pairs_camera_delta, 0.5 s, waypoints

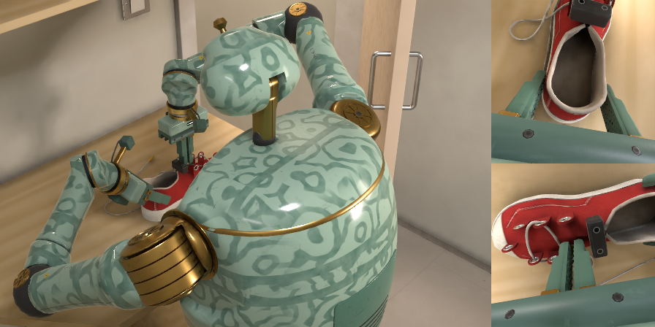R -140 -12 1673, 1 83 56, -72 40 -57, 5. L -207 66 1627, 53 24 81, 71 40 -58, 63. Base. Camera 1041, -1 -82 -57

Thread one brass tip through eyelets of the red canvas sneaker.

R: position x=+10 y=+2 z=-12 rotation rx=+0.1 ry=-0.1 rz=+0.0 grip=-5 | L: position x=+0 y=+0 z=+0 grip=-10 | base forward=+0 left=+0 turn_left=+0.0
